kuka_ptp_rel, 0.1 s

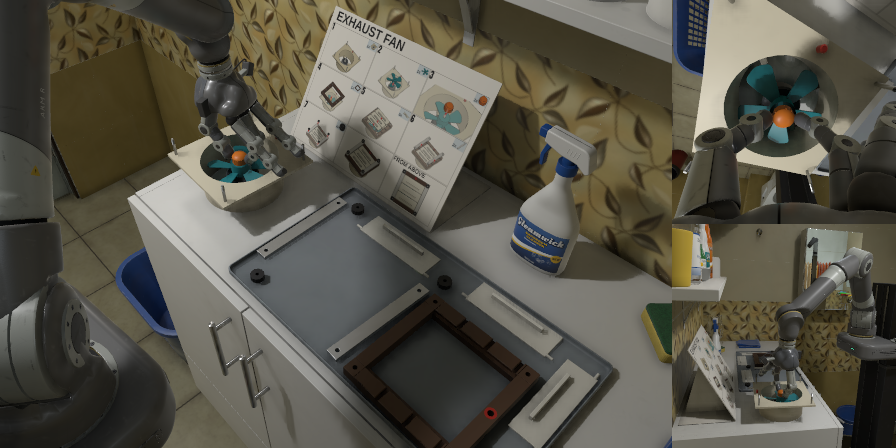R joints -49 44 -25 88 -2 62 81, 591 291 87, 2 -10 -99, 21 -97 10, 29, tips 0 -28 175, 30 124 157, 0 24 178, -30 121 160. Torso joints 782. Camera 26 -464 809, 53 47 -71, 65 -76 -2

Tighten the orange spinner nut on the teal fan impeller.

GRIP(24.2)
SET_thumb({thumb_x 0.0, thumb_y 2.6, thumb_z -0.9})
SET_index({index_x 0.0, index_y -1.1, index_z 0.6})
SET_middle({middle_x 0.0, middle_y -4.7, middle_z -2.2})
SET_ring({ring_x 0.0, ring_y -1.7, ring_z 1.6})
